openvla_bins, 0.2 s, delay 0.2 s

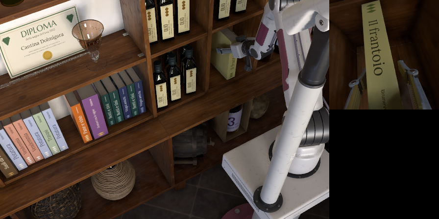R 286 -287 1767, -35 -17 92, -88 40 -26, 70. Camera 1396, -5 -62 -78

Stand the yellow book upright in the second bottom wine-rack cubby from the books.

138 142 112 128 128 128 124
